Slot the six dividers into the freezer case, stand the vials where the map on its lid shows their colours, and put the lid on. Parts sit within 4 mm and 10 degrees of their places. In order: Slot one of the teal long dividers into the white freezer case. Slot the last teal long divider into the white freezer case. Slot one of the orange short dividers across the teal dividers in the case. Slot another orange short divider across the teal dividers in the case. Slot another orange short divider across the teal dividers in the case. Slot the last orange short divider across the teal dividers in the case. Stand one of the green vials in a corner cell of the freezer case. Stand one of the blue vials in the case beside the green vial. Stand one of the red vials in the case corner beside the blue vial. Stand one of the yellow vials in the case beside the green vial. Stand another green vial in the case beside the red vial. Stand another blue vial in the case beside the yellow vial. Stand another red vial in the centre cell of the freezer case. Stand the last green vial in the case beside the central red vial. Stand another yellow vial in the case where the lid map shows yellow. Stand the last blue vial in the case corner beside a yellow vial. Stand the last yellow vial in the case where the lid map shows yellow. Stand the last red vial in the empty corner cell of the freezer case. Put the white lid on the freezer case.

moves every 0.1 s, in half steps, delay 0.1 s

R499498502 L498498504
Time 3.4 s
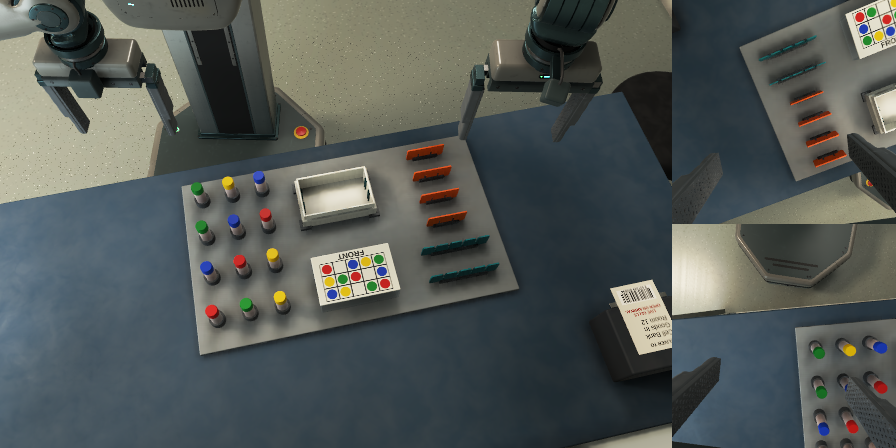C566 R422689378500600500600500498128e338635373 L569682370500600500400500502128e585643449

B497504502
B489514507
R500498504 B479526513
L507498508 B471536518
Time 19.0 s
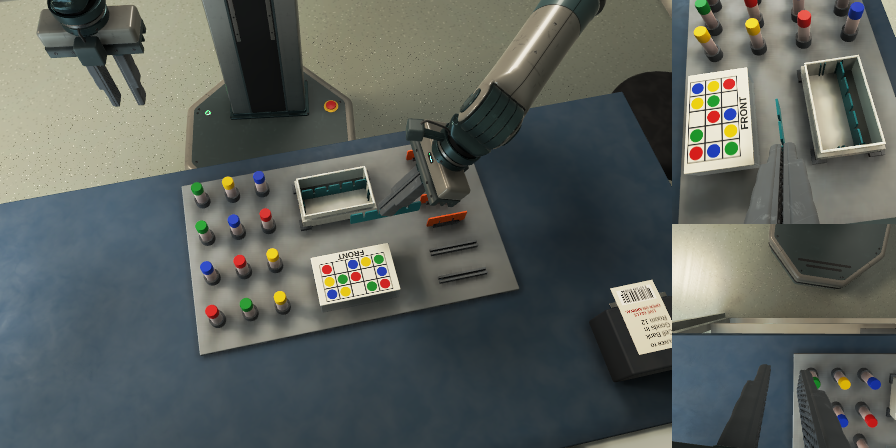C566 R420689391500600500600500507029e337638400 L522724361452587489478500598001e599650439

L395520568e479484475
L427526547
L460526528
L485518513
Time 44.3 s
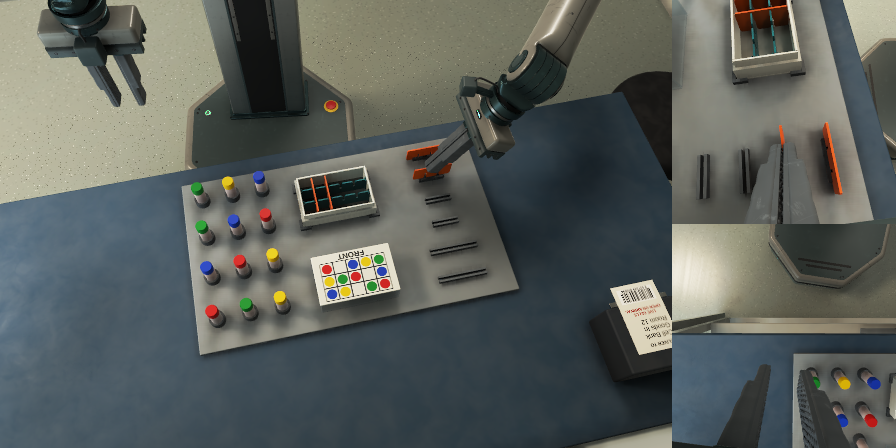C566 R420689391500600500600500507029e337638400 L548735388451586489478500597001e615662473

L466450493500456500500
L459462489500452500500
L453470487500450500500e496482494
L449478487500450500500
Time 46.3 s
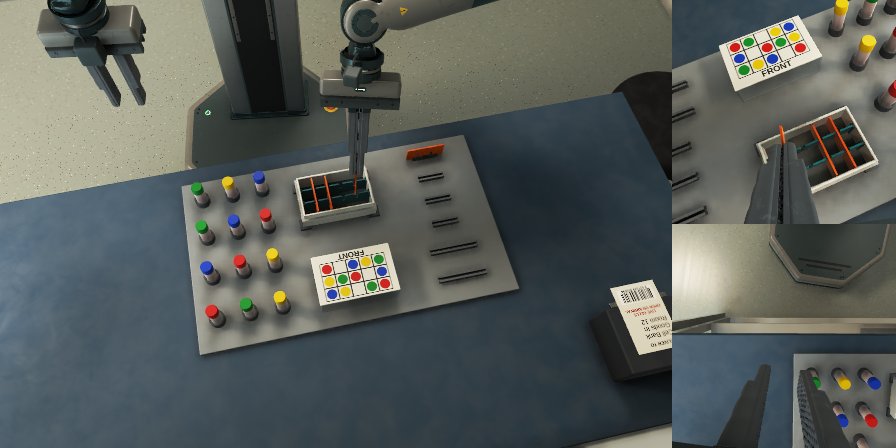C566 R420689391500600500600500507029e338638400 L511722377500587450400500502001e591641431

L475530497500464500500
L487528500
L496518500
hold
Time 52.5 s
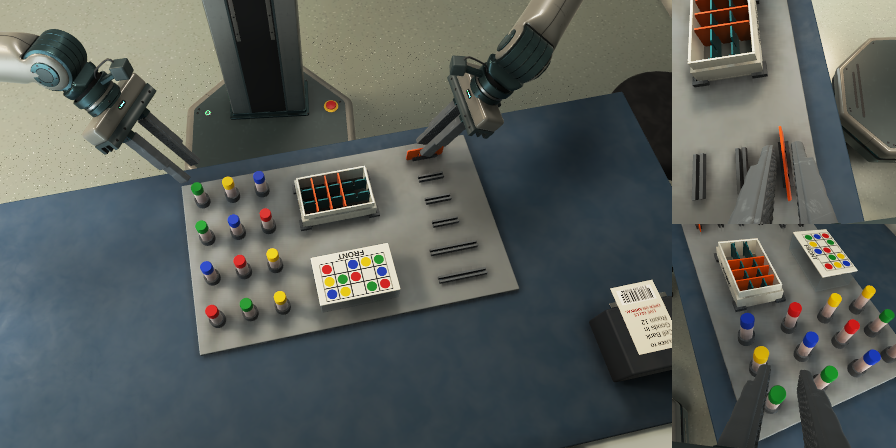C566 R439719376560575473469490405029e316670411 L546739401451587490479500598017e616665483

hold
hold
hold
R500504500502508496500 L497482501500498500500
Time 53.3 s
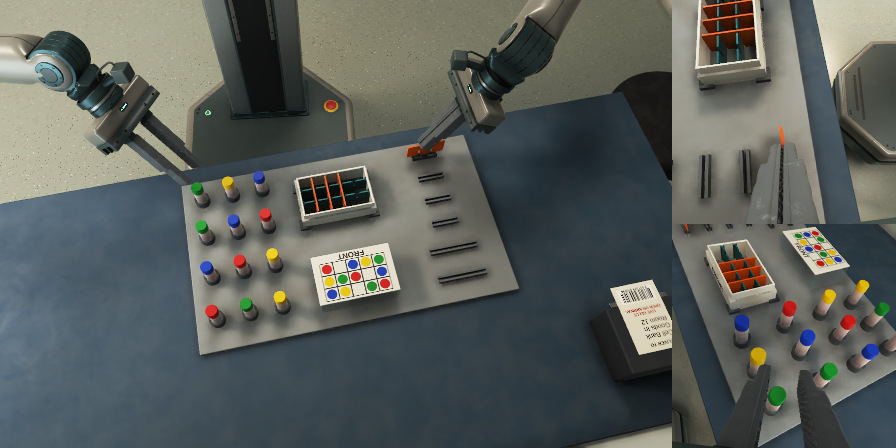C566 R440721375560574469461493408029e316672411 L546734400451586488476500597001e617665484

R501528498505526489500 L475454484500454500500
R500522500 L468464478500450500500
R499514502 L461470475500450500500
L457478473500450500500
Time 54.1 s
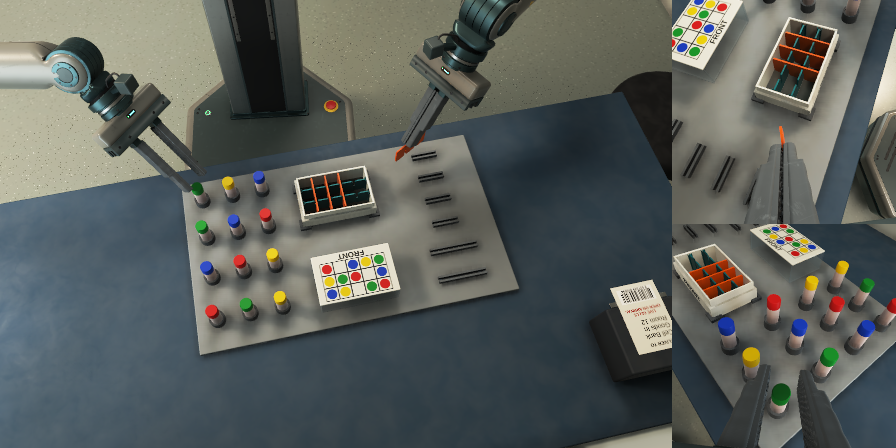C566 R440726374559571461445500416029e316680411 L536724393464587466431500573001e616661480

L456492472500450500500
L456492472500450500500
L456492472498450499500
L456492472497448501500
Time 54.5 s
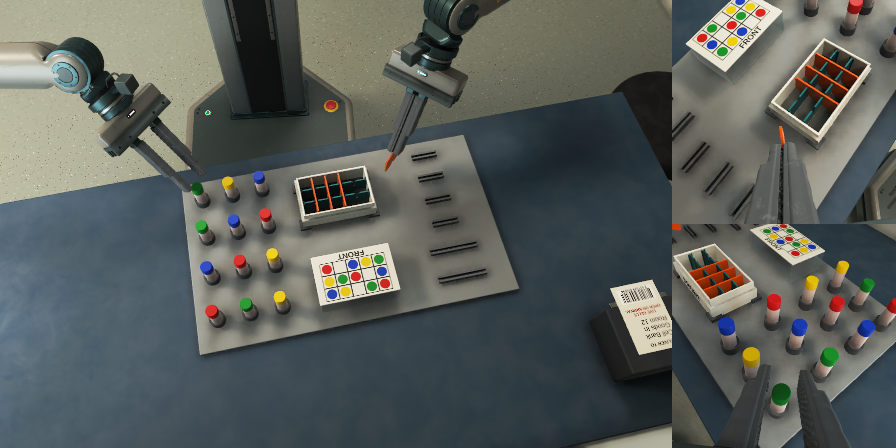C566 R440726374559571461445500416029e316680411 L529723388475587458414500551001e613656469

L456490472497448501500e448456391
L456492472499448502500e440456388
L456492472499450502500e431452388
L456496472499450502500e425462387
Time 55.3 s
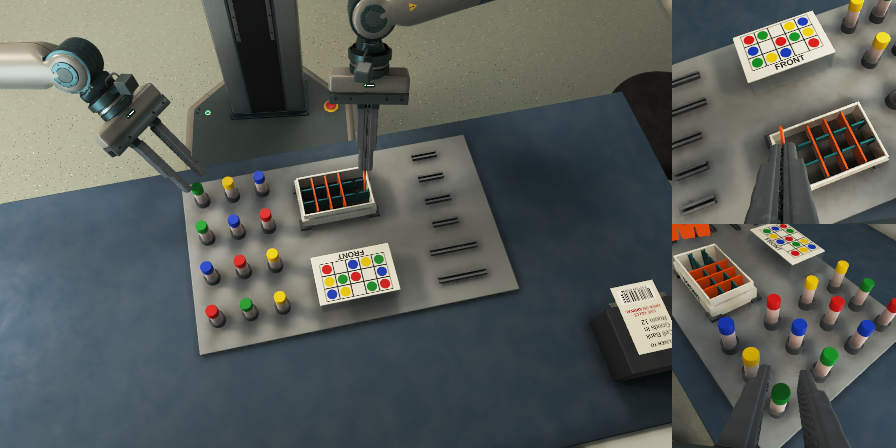C566 R440726374559571461445500416029e316680411 L516722379501587450400500498001e594644435

L486530493498472499500
L494524499
L499514502
hold
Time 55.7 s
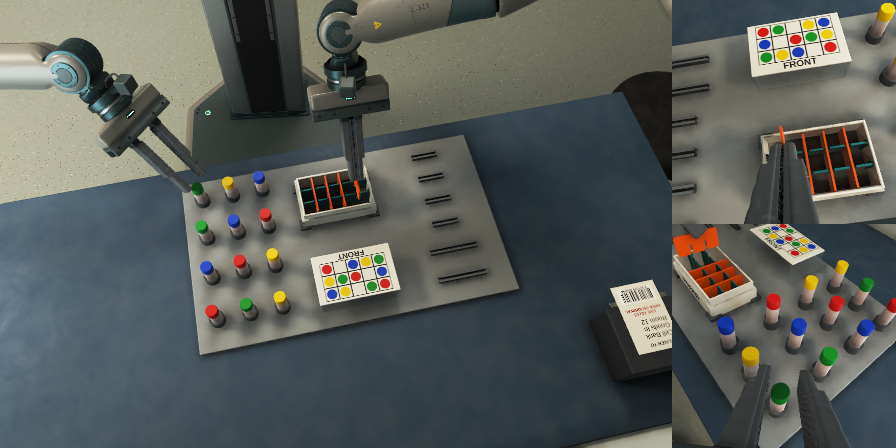C566 R440726374559571461445500416029e316680411 L513726377511586451402500479001e586645424

hold
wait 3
R502498501 L501498503
hold
hold
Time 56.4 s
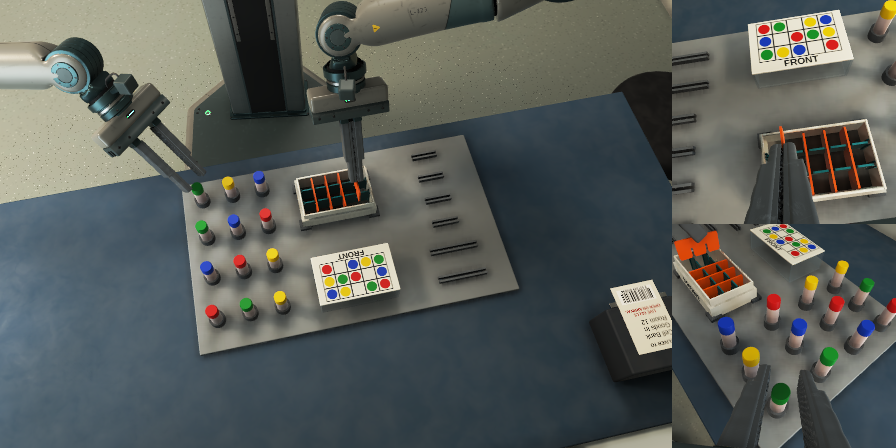C566 R440726374559571461445500416029e316680411 L513727377511586451402500479001e585645423

L501502503
L501510503
L501530503
L501548503e497528488
L501554503
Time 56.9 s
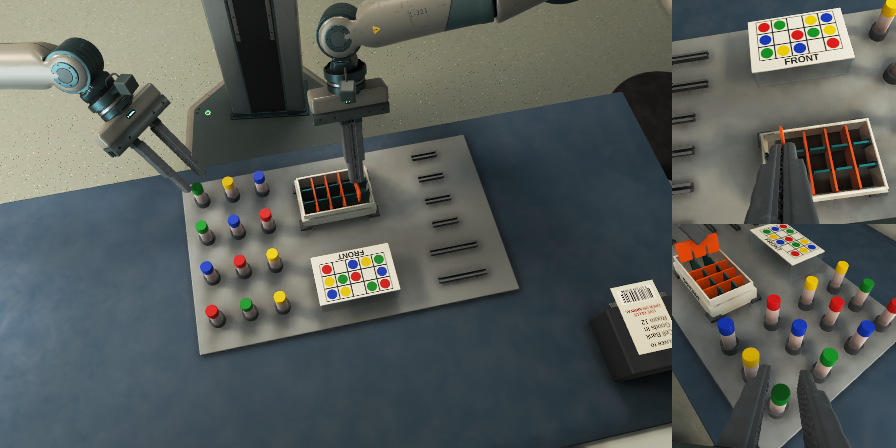C566 R440726374559571461445500416029e316680411 L513729377511586451402500479001e586647423

L501550503
L501532503
R501498503
hold
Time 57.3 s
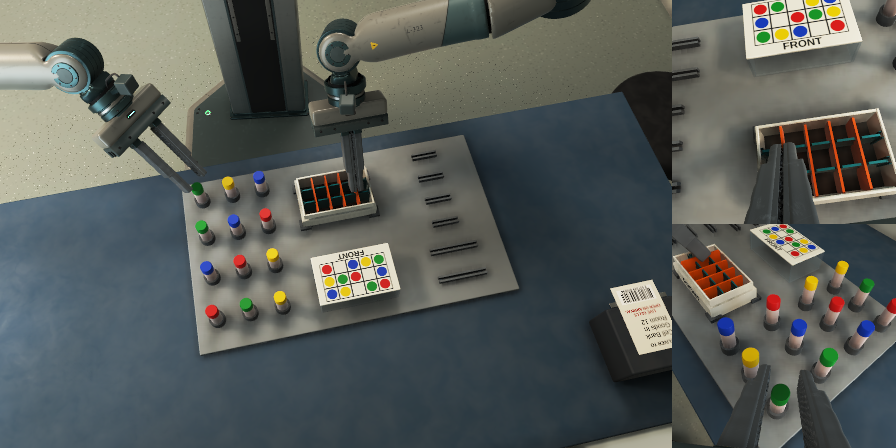C566 R440726374559571461445500416029e316680411 L513737377511586451402500479001e585651421

hold
hold
R502516501 L499498502502500501516
R504532500500498500500
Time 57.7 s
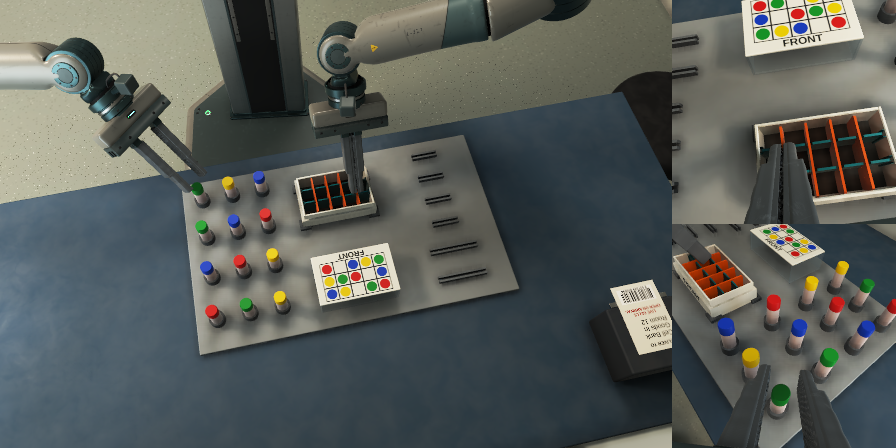C566 R440726374559571461445500416029e316680411 L513738377511586451402500479002e585652421

R504532500 L499498502
R502520501
hold
hold
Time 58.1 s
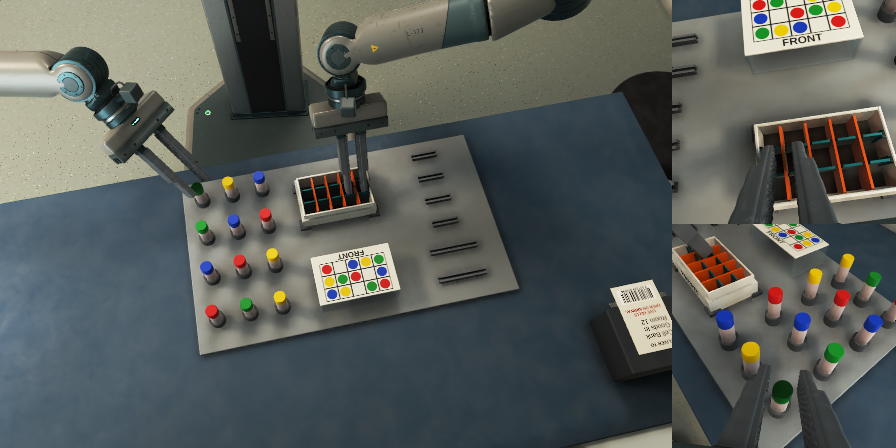C566 R441731374560571462446500416029e317683411 L513738377511587452402500479017e585652421

hold
hold
hold
R502498501500500500472
hold
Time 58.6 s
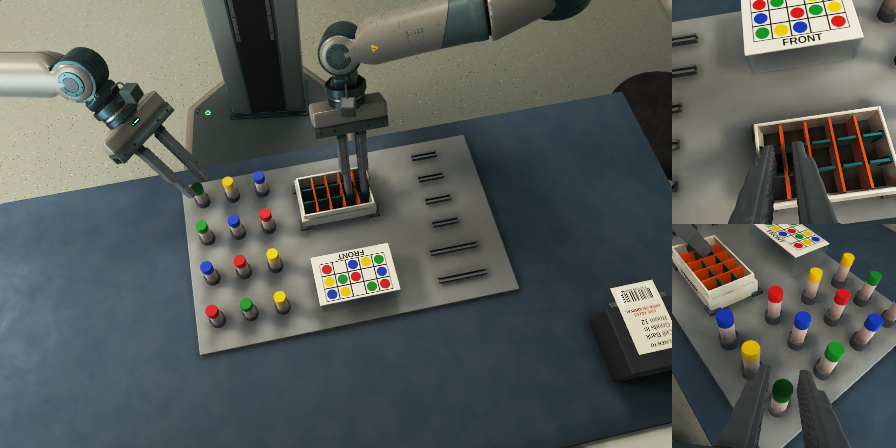C566 R441731374560571462446500416029e317683411 L513738377511587452402500479017e585652421

hold
R499498502
R499478502e502480496 L501480503
R501442503e502454492 L505448504502500501500
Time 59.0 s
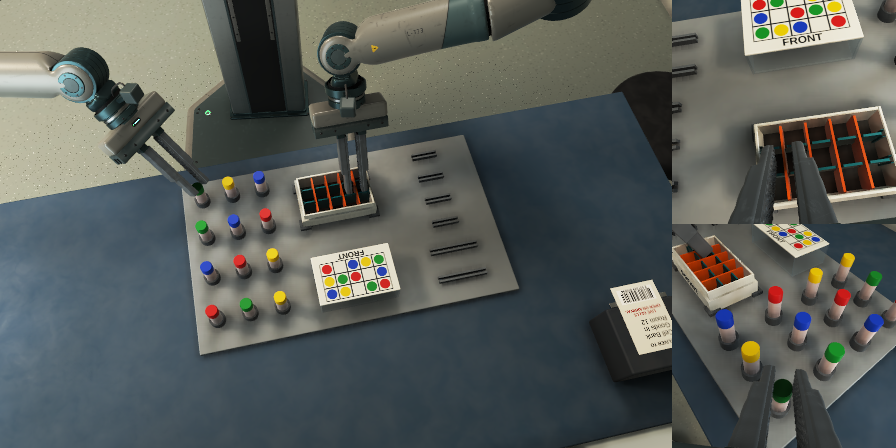C566 R441731374560571462446500416019e317683411 L513738377511587452402500479017e585652421

R514406504 L520416509508500502500
R536384508 L543400521514500502500
R571394514 L573402532522500506500e567450601
R608428516 L598418542526500506500e581470618
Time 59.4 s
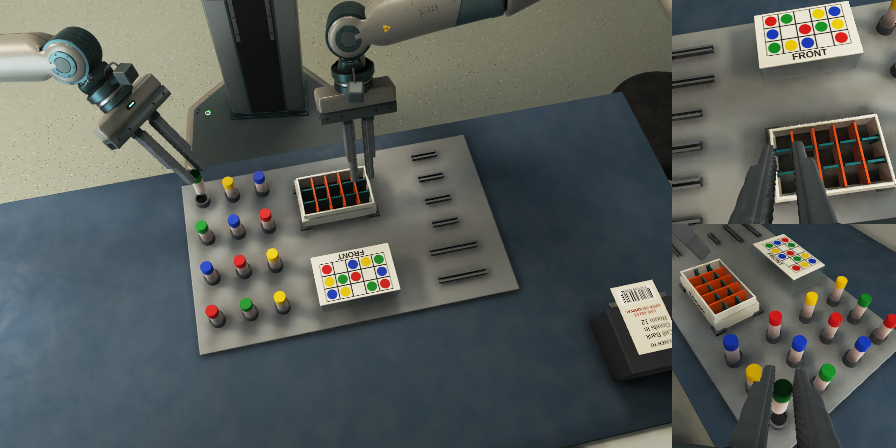C566 R444717374560570462446500416019e318675408 L517726379510589456402501479017e588645427

R633466519 L613432547528500507500e585488629
R647490521 L621444548528500507500e576508625
R650502520 L625448550526500506500e567518620
R651504523 L624450552526500506500
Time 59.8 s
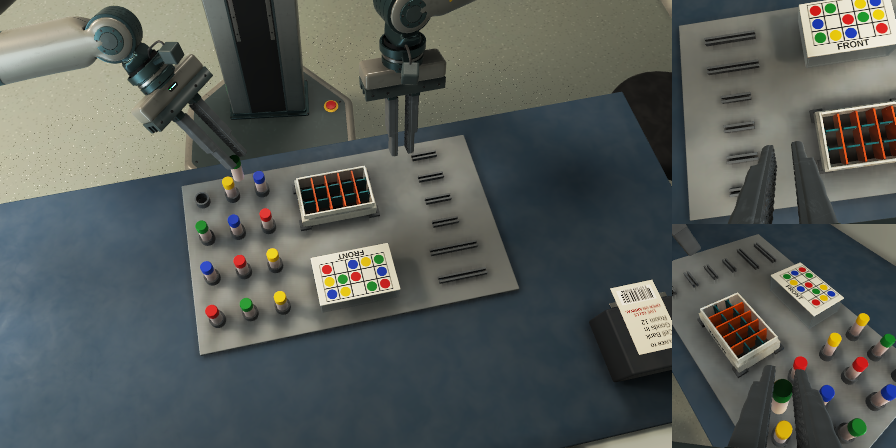C566 R464711377559571462446500416019e337670395 L535715385506595469402500479017e601642447

R651506523e667508437 L625452553527500504500
R651506523e672508451 L624452552529500505500
R651508523e668506462 L624452552529500505500
R651506523e663508473 L624450552529500505500
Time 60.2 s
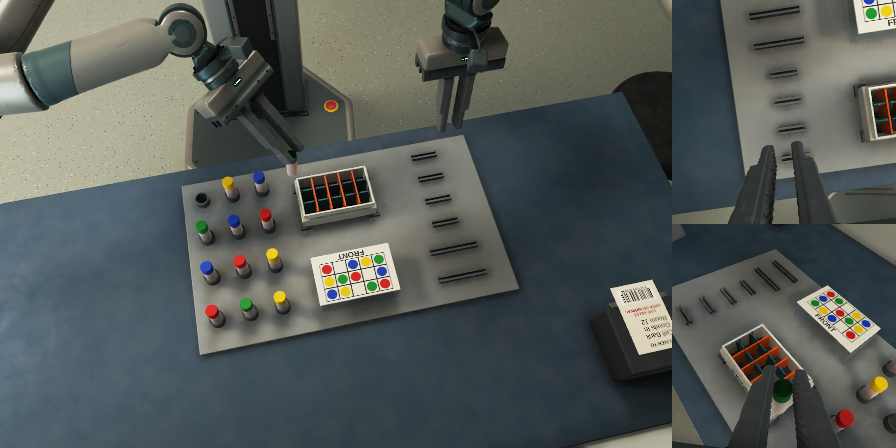C566 R489713380559571462446500416019e364671384 L555707394503599484402499479017e610647465

R642514523e655514485 L616454550525500503500
R629522521e638522494 L601460543523500502500
R599530516e606526500 L573470532517500501500
R557528510 L542480520
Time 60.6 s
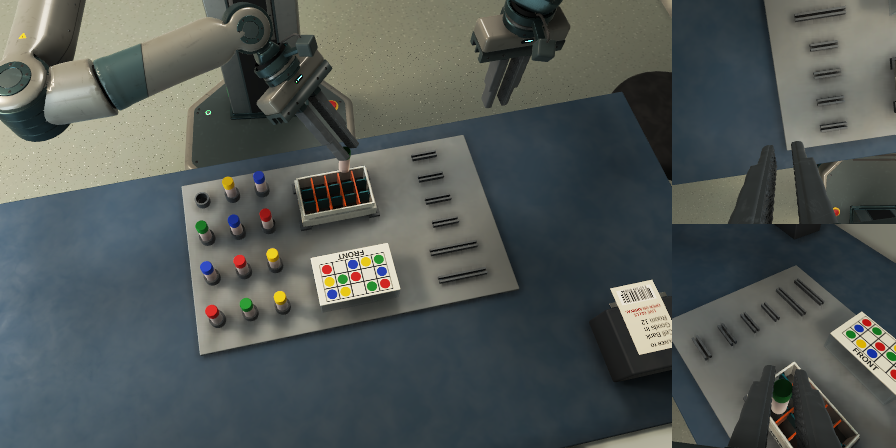C566 R512715383559571462446500416019e389673380 L573701401499600497402499479017e614650475

R524524505
hold
hold
hold
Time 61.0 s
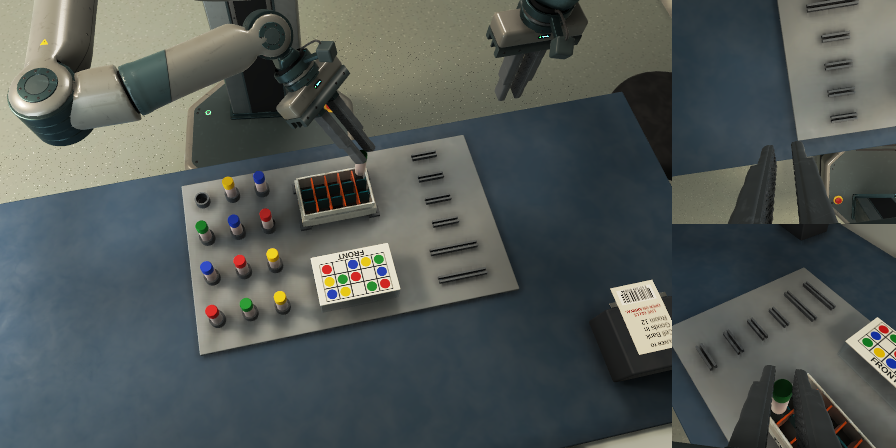C566 R517719384560571462446500416019e397676381 L577699403499600500402499479017e614652476

hold
hold
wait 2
R495498502
L495498502
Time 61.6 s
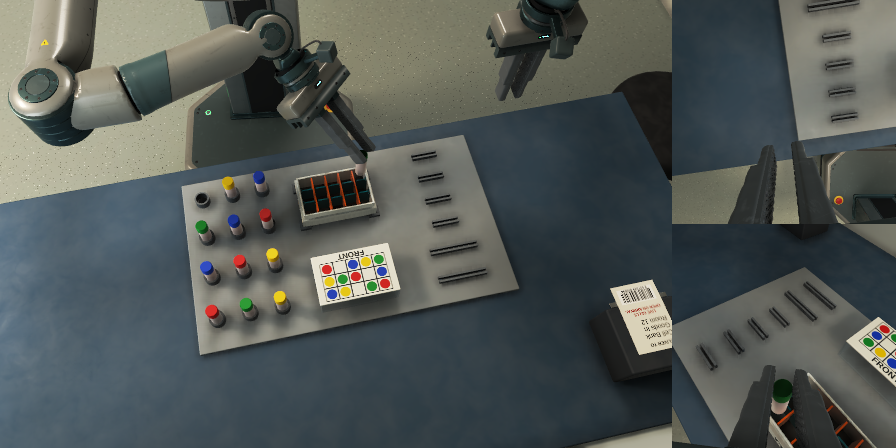C566 R517719384560571462446500416019e397676381 L577699403500600501402500479017e614652476

R495496502
hold
hold
L497496501
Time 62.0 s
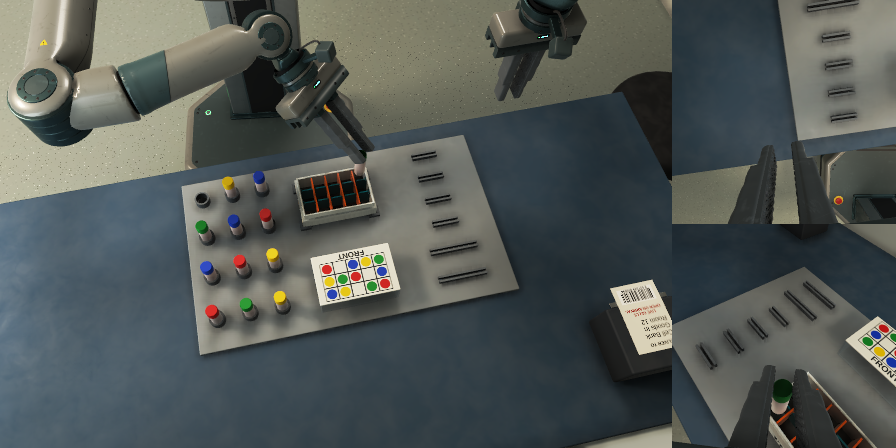C566 R516719384560571462446500416019e397676381 L576699403500600501402500479017e614652476

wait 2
R498502504
R498510504501502498500
R498530504
R497550501
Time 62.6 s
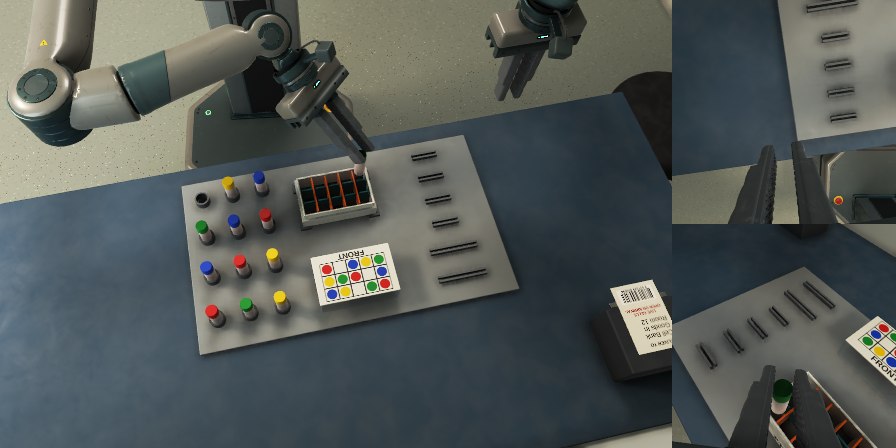C566 R516720384560571462446500416019e397677381 L576699403500600500402500479017e614652476

R497556501
R497550501498500499500
R498532504
R498516504
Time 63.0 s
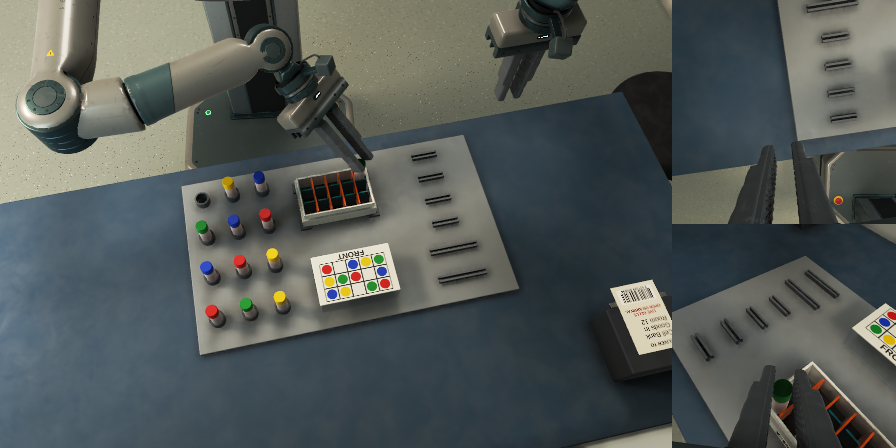C566 R516728384560570462445501416019e396683381 L576699402500600500402500479017e614652476

hold
hold
hold
R497498501500500500510
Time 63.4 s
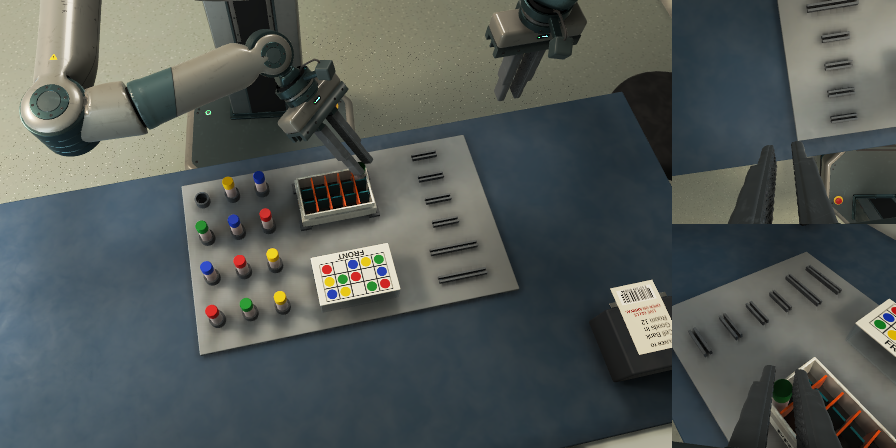C566 R516730384560570461445500416019e396685382 L576699403500600500402500479017e614652476

R497498501500500500509
hold
hold
R497492501
R495466502e497474496
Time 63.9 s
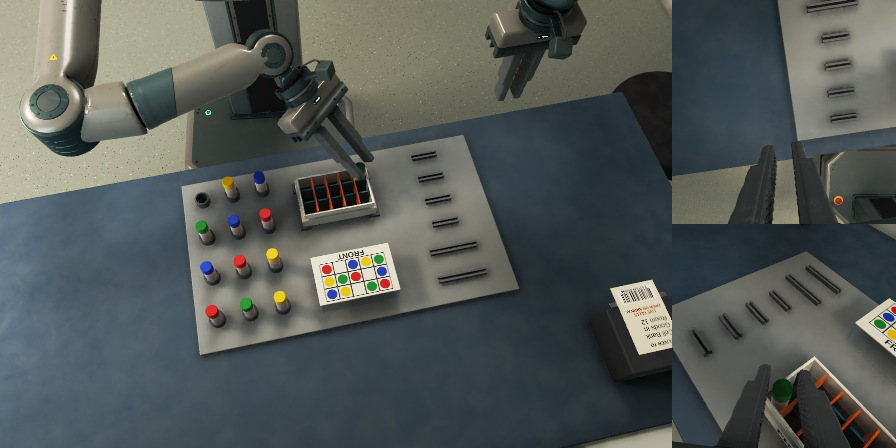C566 R516730384560570461445500416028e396685382 L576699403500600500402500479017e614652476

R487438500e494450495
R459426498e461440493
R425434495
R394458494
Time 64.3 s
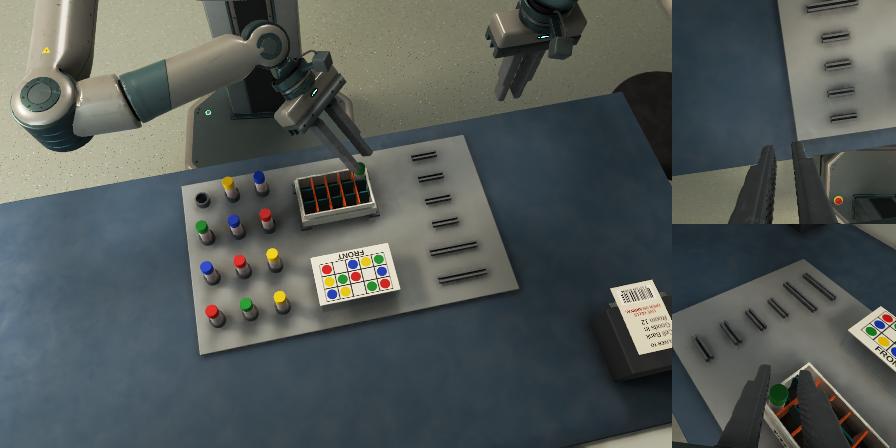C566 R515723384560570461445500416028e395680381 L577699403500600501402500479017e614652476

R377480493
R371498492e366498516
R368506493501500503500
R368510493
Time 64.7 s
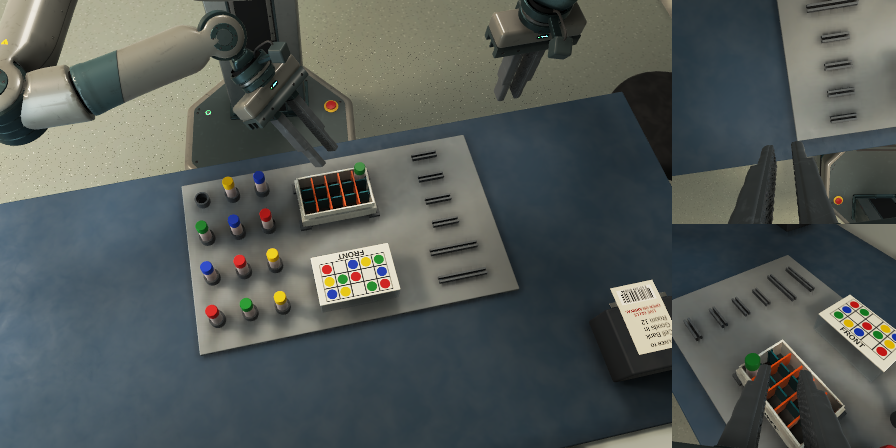C566 R497718382560570461445500416028e376677381 L576699402500600500402500479017e614652476

R371514492e362504539
R384526492e376516543
R403538494e396522542
R437542497
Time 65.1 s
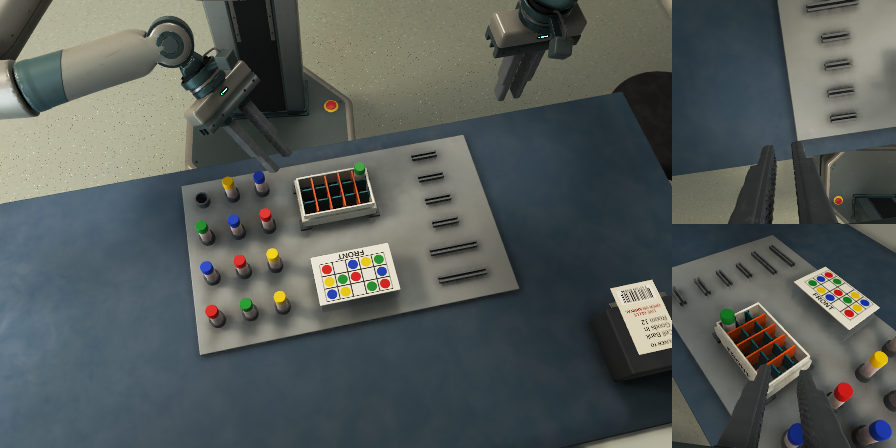C566 R477721380559571461445500416028e354677387 L576699403500600500402500479017e614652476

R467540500
R488538501
R496536503
R497528501
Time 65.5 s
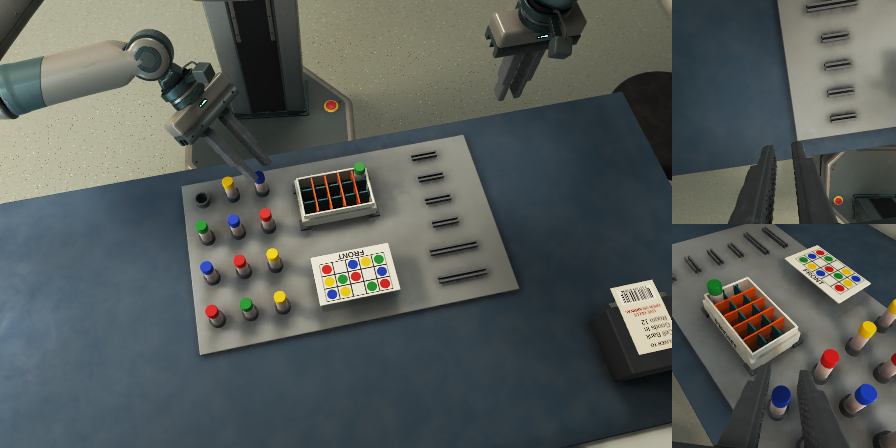C566 R469727380559571462446500416028e346682391 L576699403500600500402500479017e614652476

hold
hold
hold
hold
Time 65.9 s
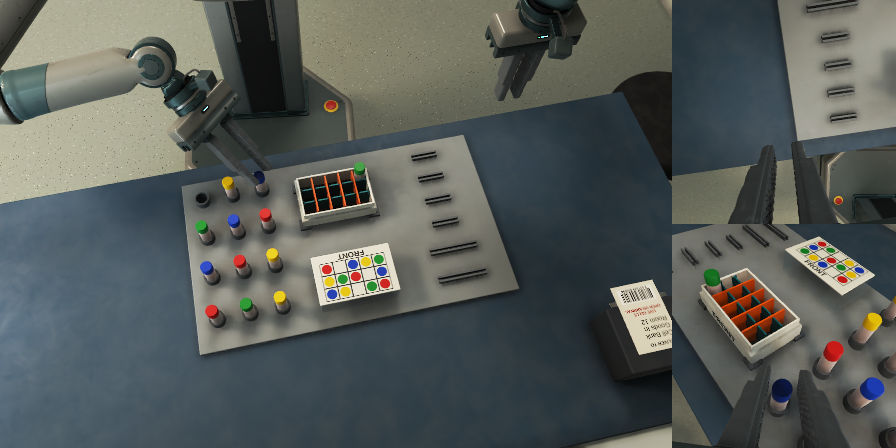C566 R469731380559571461445500416028e346685391 L576699402500600500402500479017e614652476

hold
hold
R498498504498500499472
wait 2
R497498501500500500500
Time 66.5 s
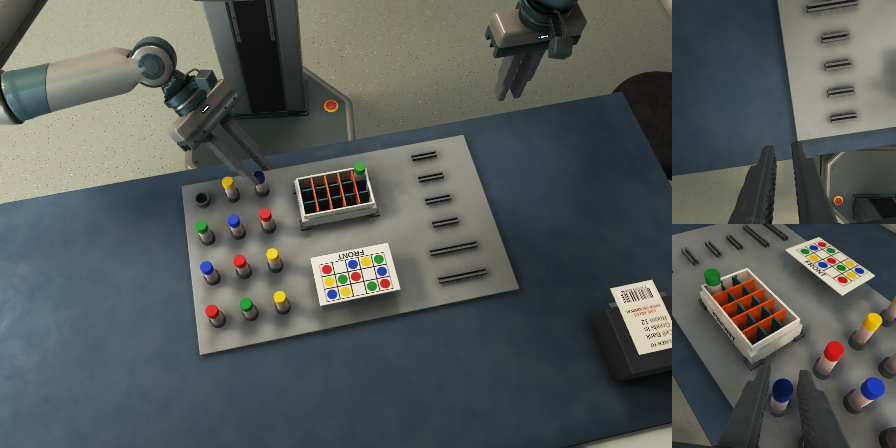C566 R469731380559570461445500416028e346685391 L576699403500600500402500479017e614652476

hold
hold
hold
hold
R499480502
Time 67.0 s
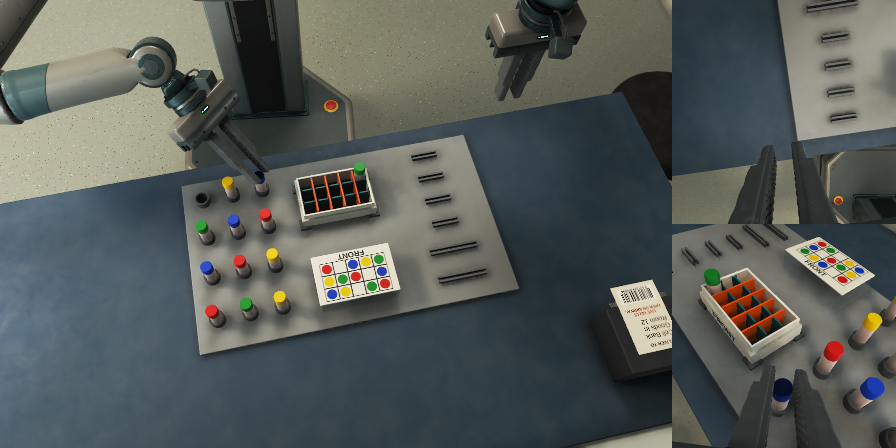C566 R469731380559571461445500416019e346685391 L576699403500600500402500479017e614652476

R499448502e505456494
R517420501e526438483
R547408500e554424470
R580422498
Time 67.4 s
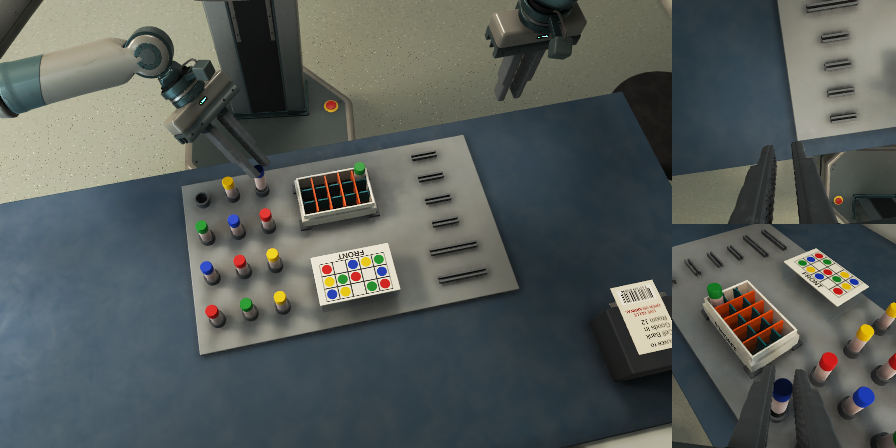C566 R470723380559571461445500416019e346680390 L576699403500600501402500479017e614652476

R608444496
R624466495e634476460
R633478494e642486466
R635486495e645488474
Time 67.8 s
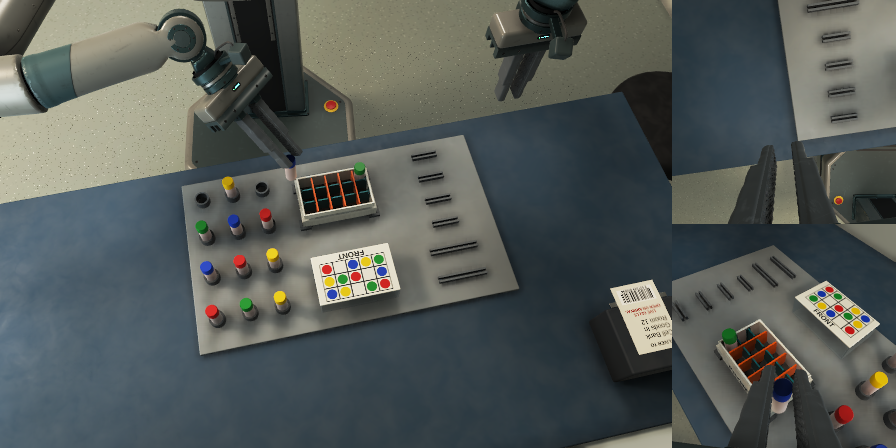C566 R487715379559571461445500416019e363672384 L577699402500600501402500479017e614652476

R637488496
R630498497
R614516497
R585530498498500499500
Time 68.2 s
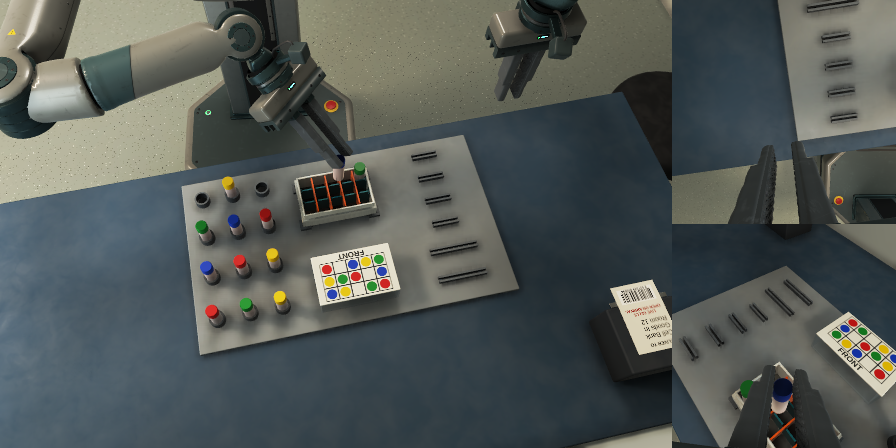C566 R509714378559571461445500416019e386670380 L577699402500600500402500479017e614652476

R548534501
R519526502
hold
hold
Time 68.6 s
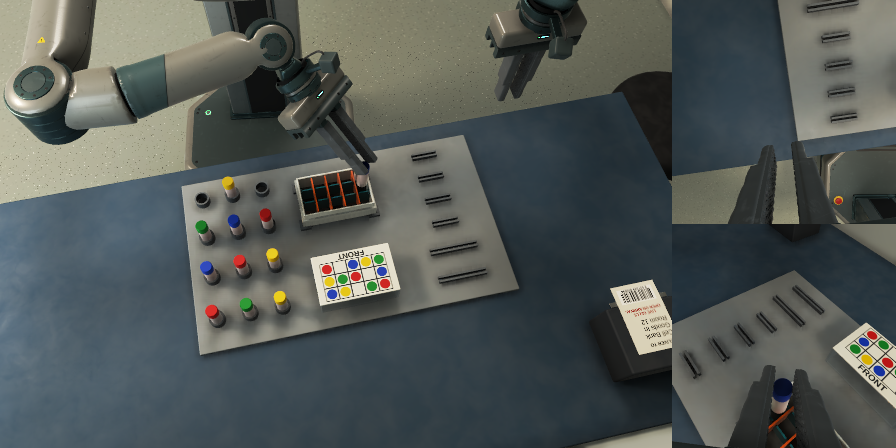C566 R517719378559571461445499416019e396675381 L576699402500600500402500479017e614652476

hold
hold
hold
R497502501501500498500
R497508501502500496500
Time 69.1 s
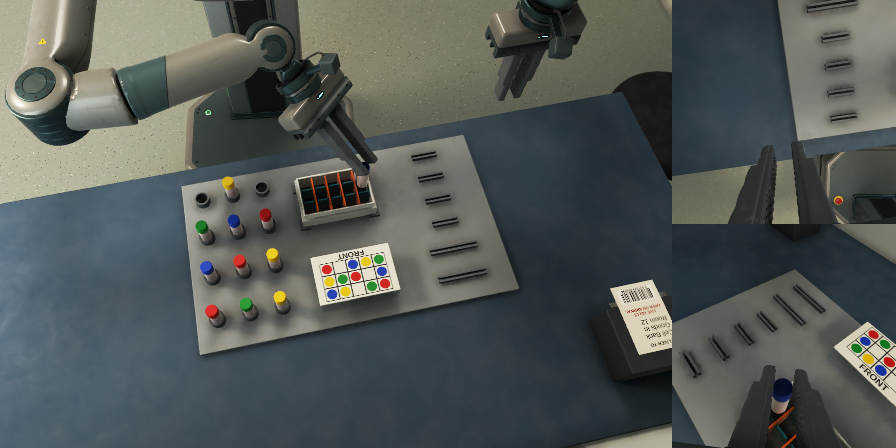C566 R518719378559571461445499416019e396676381 L576699403500600500402500479017e614652476

R497530501e493524501
R497548501e496536503
R497556501501500498500e498538504
R497550501e500538504
